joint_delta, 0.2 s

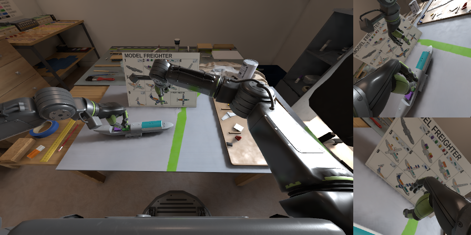R joints 87 2 -84 72 52 -78 65, 588 78 130, -1 -1 -100, 99 11 -1, 56, tips 15 11 125, 24 82 126, 7 82 125, -10 41 66, -22 39 59. L joints 96 77 -94 133 76 -56 28, 399 221 140, 0 -1 -100, -84 54 0, 0, tips 15 -41 124, 24 -49 125, 6 -50 125, -10 -41 61, -21 -40 55. Torso joints 277. Base. Head 0 49. Camera 107 -1 534, 65 0 -76, 0 -100 0

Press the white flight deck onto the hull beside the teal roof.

R501501500505499497503501t500500500i500500500m500500500r500500500l500500500 L501503501504499500501500t500496499i499502499m500502499r500500500l500501500 B502498501
